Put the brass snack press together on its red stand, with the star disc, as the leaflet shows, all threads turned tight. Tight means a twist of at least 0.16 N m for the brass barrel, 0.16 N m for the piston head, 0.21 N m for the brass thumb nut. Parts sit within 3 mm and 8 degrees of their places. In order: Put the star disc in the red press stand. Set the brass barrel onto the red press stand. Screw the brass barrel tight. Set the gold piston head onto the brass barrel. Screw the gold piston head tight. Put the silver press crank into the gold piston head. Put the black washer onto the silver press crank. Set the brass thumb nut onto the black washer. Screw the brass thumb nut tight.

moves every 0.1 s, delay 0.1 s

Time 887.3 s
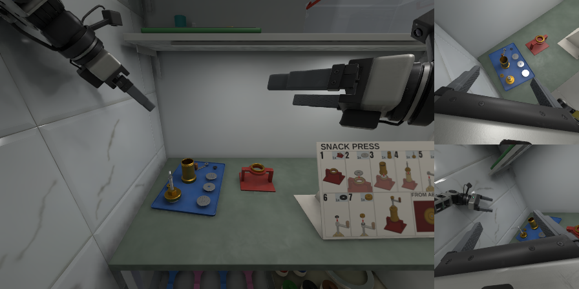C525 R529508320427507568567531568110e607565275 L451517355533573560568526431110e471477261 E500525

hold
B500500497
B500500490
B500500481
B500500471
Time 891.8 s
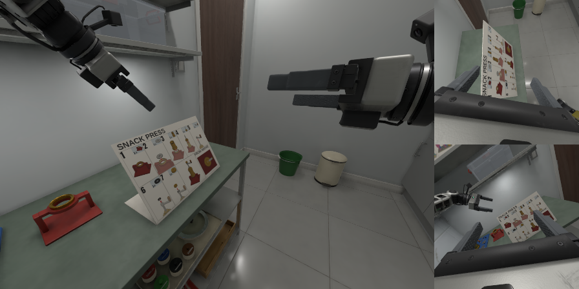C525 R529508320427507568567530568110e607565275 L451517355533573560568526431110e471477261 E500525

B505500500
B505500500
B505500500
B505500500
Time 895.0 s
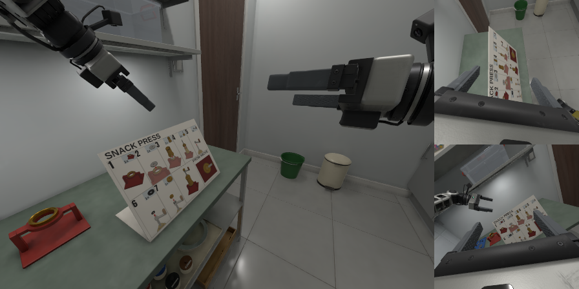C525 R529508320427507568567531568110e607565275 L451517355533573560568526431110e471477261 E500525

hold
B502500500
B504500500
B506500500
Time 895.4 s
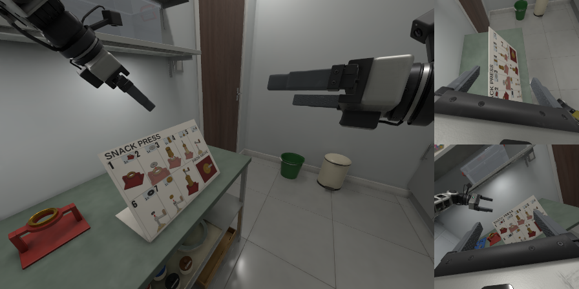C525 R529508320427507568567530568110e607565275 L451516355533573560568526431110e471477261 E500525

B508500500
B509500500
B510500500
B510500500
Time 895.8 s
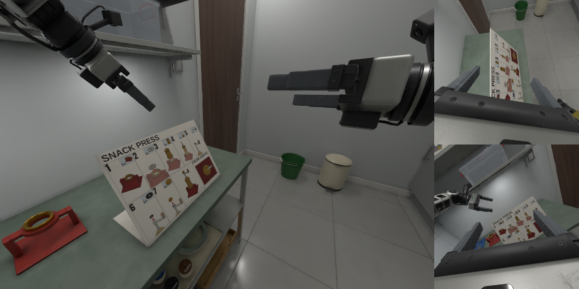C525 R529508320427507568567531568110e607565275 L451517355533573560568526431110e471477261 E500525

B510500500
B509500500
B508500500
B506500500
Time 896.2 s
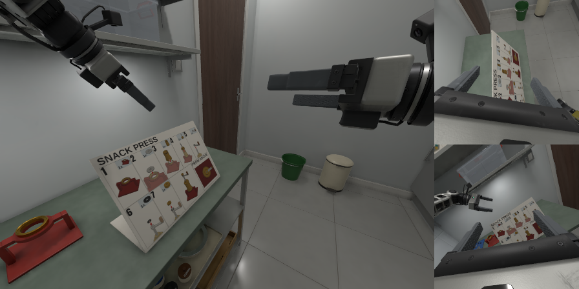C525 R529508320427507568567531568110e607565275 L451517355533573560568526431110e471477261 E500525

B505500500
hold
hold
hold
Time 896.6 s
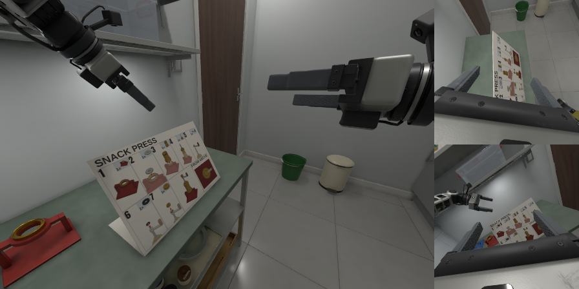C525 R529508320427507568567531568110e607565275 L451517355533573560568526431110e471477261 E500525

hold
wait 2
E506501
E517503
E524504
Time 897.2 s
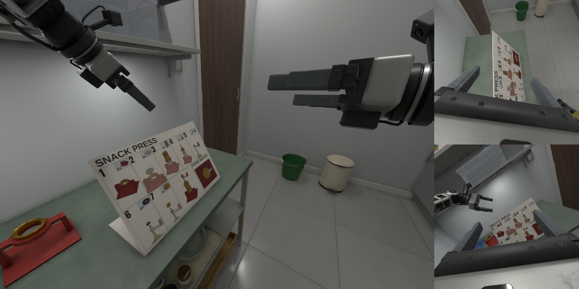C525 R530508320428507569567531568110e607565275 L451517355533573560568526431110e471477262 E500525

hold
hold
hold
hold
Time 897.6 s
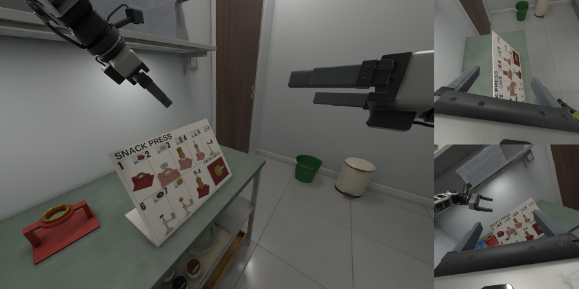C526 R537508317433507574572531562110e611565266 L462516359538573557562526426110e474477264 E505526

hold
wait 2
L483504500500501500500
L463509500499501501496
L441518501498501507500e471498517
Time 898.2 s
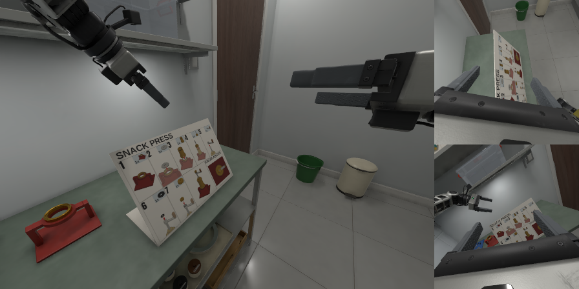C526 R537508317434507574572531562110e611565266 L457517359538573556561526425110e473477265 E505526

L427524502498500515493e471501520
L421528502496499525500e481508523
L420528501494498533500e493514524
L419525497492497540500e504519525
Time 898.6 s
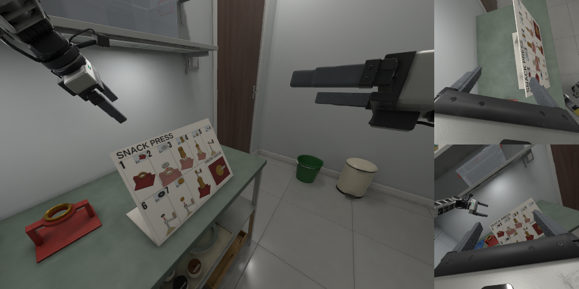C526 R537508317434507574572530562110e611565266 L427528360517583552553537424103e462477273 E505526

L416519492490497544496e511523525
L414509489489496548500e515528526
L413500487489494551500e516534528
L413488488492492552500e514541530
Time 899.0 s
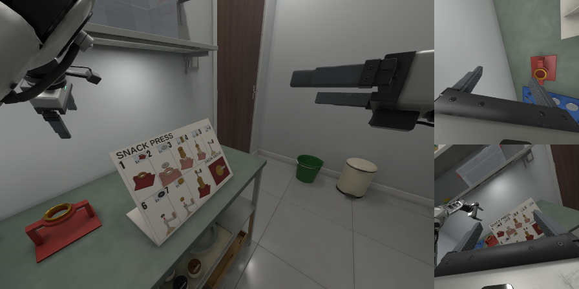C526 R537508317434507574573531562110e611565266 L390535356458582539526552419099e465487284 E505526

L417478491496492553495e509549533
L428470493500493552500e505557533
L440466494502495550500
L456467495503498545500
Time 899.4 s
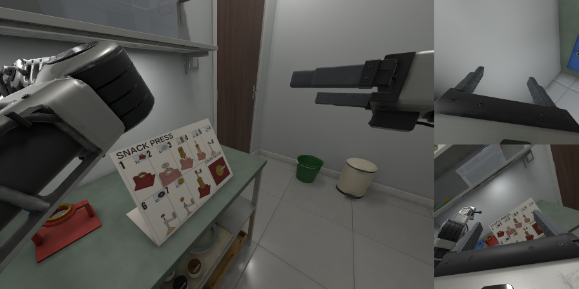C526 R537508317434507574573531562110e611565265 L357525352410532528494556417094e468506297 E505526

L470471496503501540500
L479473496503502537496
L485478496501504535500
L491484496499505533500
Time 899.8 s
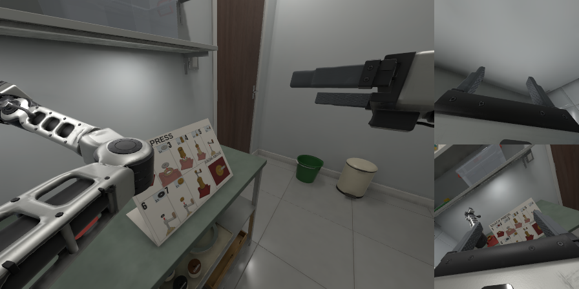C526 R537508317434507574572531562110e611565266 L343513350407477528464546419090e461539307 E505526

L494486494497506532500
L495492495491507531500
L495498496485507530496
L495504496478507530500
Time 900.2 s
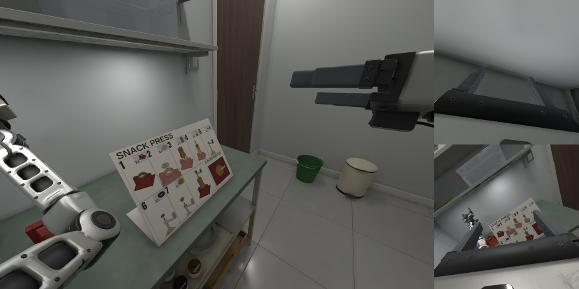C526 R537508317434507574572531562110e611565265 L340509347428443540442516420086e437575299 E505526

L494511496471507530500
L495517495466507530500
L498523494462508531495
L503529490461510531500
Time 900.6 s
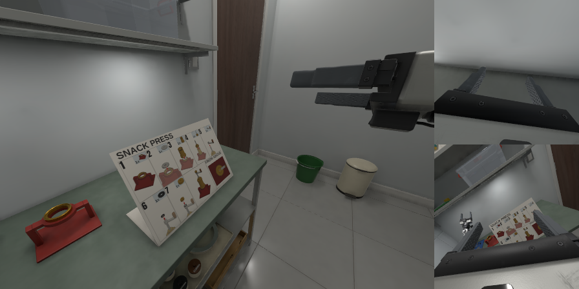C526 R537508317433507574572531562110e611565265 L338515346461443572441455433081e403589269 E505526

L508535485462512531500e465484448
L511542479462515529500e475482458
L513549474461517525496e478479462
L515556469460517518500e482479465
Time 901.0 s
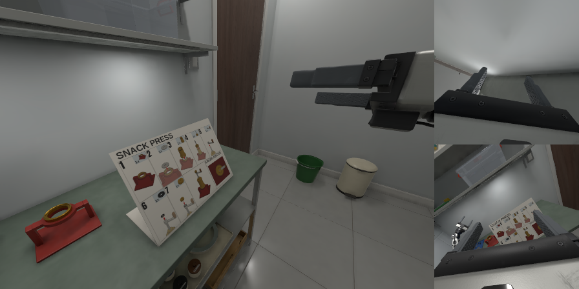C526 R537508317434507574572531562110e611565265 L341531338496483599465408483077e386583245 E505526

L516563465457515511500
L517568459455511506500
L518570452453508504495
L519570446452503504500
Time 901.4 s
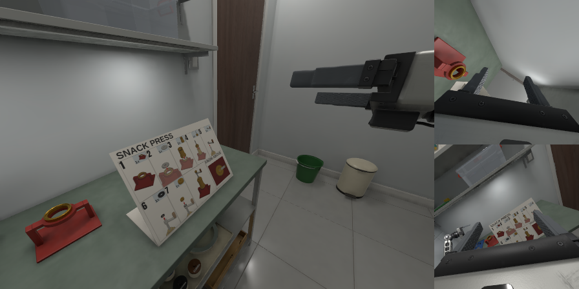C526 R537508317434507574572531562110e611565266 L349558322514546588482414548072e380574230 E505526

L521568443452499507500
L520565440453497514500
L519561439455497522496
L515549445461498526500
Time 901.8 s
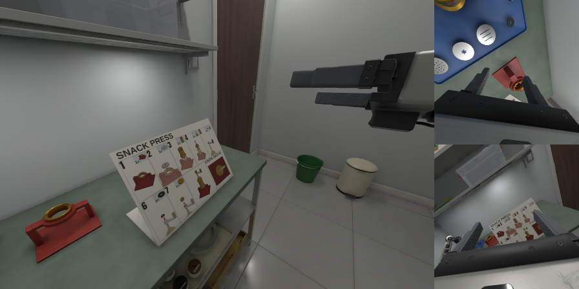C526 R537508317434507574572531562110e611565266 L358586298502593538492462592068e379569219 E505526

L510535455468500526500
L504525472479501519500
L499520488
L496517498
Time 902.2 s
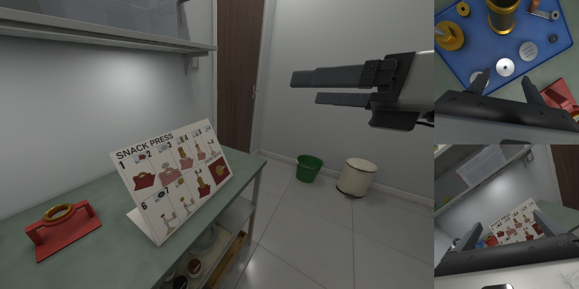C526 R537508317434507574572531562110e611565266 L361600282471596500499500600068e378564212 E505526

L496517500
L498512500500500500500
L499505500
hold
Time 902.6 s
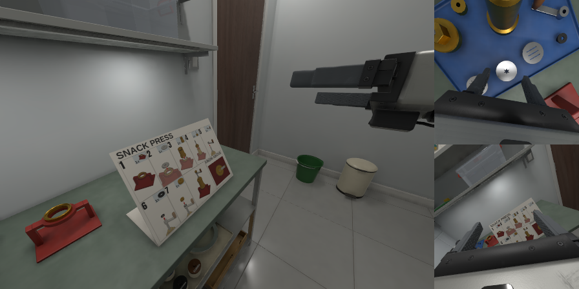C526 R537508317434507574572531562110e611565266 L360606282471596499498500600068e379565211 E505526

hold
E504501
E523505
E554512
E589520
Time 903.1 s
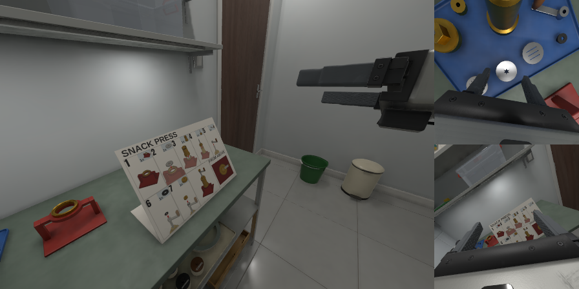C526 R542508315437507578575531558110e613565260 L363606288471596501503500600068e378564217 E508526

E615526
E625529
E618527
E594522
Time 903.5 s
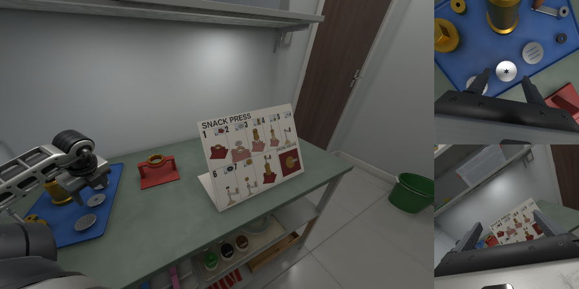C532 R577505287479507598594531518110e616562206 L406603345474596514548500588068e387562274 E535532

E558513
hold
hold
hold
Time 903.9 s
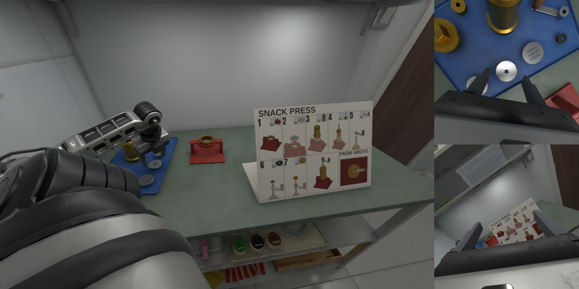C536 R590504266505507600595531493110e607561177 L439602365479596520569500572068e403561301 E550536

hold
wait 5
L500503500
L499506501
L498510502
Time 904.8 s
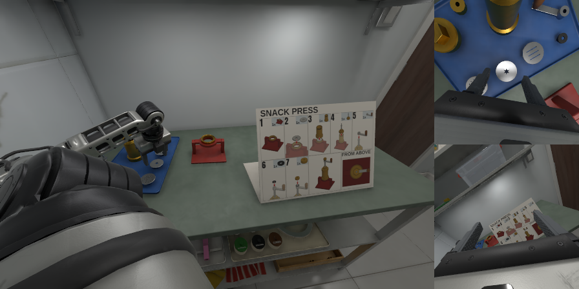C536 R590504265506507600595531492110e606561177 L440603366479596520570500572068e403561302 E550536

L498513502
L499514502
L499512502
L499509501
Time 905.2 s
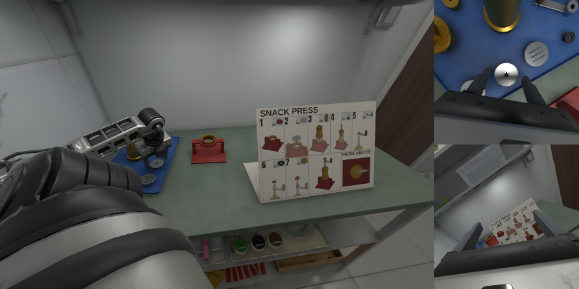C536 R590504265506507600595531492110e606561176 L439608367479596520570500572068e403561301 E550536

L499506500
hold
hold
L500500500500500500482
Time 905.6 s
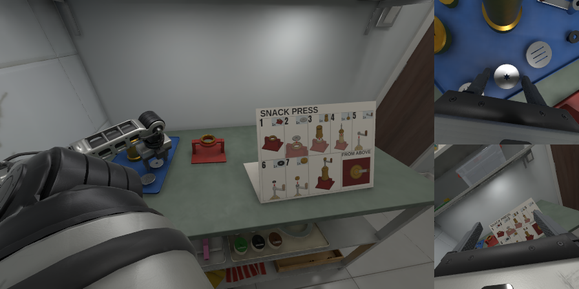C536 R590504265506507600595531492110e606561176 L439610367479596520570500572068e403562301 E550536

hold
hold
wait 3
L500497500
L501494500
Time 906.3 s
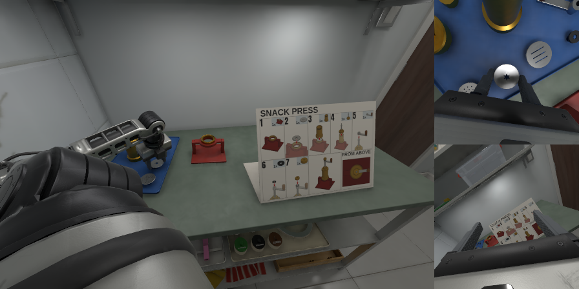C536 R590504265506507600595531492110e606561176 L439610367479596520569500572052e403562301 E550536

L502487501500502500500
L504480501500504500500
L509476503498508499500
L515475505497514499500
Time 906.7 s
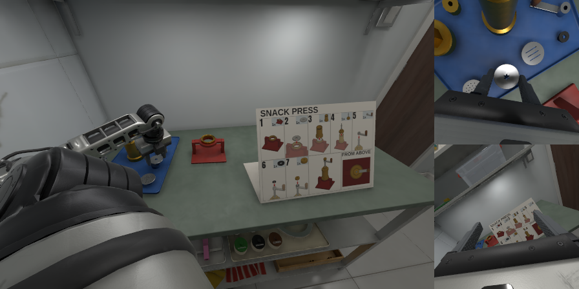C536 R590504265506507600595531492110e606561176 L440603367480596521572500569052e404561302 E550536

L523478507497521499500
L529482509497527499500
L532484510496530499500e507485521
L532484510497530498500e507483520
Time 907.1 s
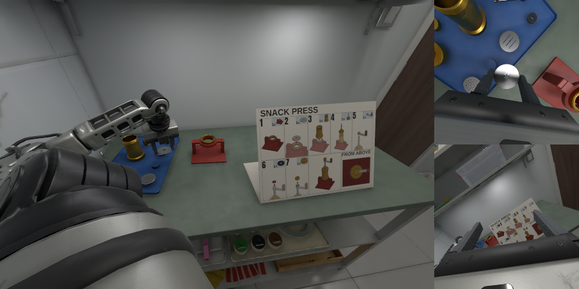C536 R590504265506507600595531492110e606561177 L451595370489597521591502541052e406557309 E550536

L533484509498530498500
L532484509499531498500
L533485510500531498500
L533485510501531498500
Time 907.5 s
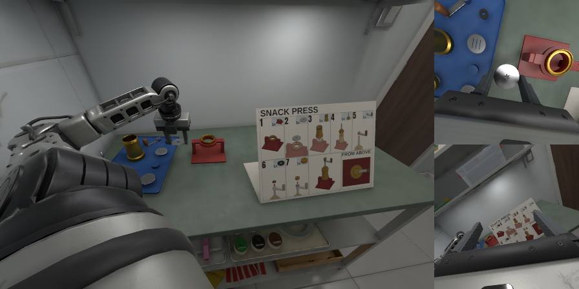C536 R590504265506507600595531492110e606561177 L465588374501598521600500496052e409550317 E550536

L532484510502531499500
L532484509503530499500
L530485508504527498500
L525488507503523498500
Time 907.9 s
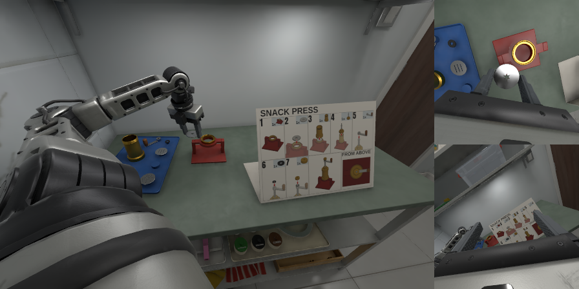C536 R590504265506507600595531492110e606561177 L479581378512597521588500453052e414544325 E550536

L518491506502517499500
L511494504502511499500
L505497501
hold
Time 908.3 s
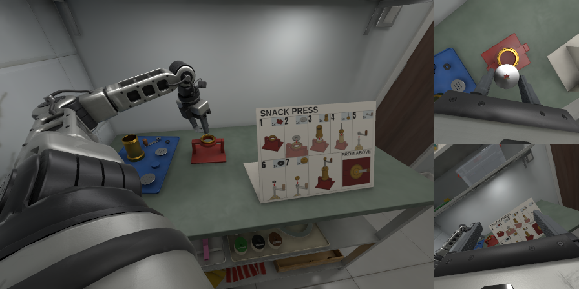C536 R590504265506507600595531492110e606561177 L485578380518596521576500434052e418539328 E550536

L500500500500500500500
hold
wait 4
L502504502499500501500
L505508506497499503500
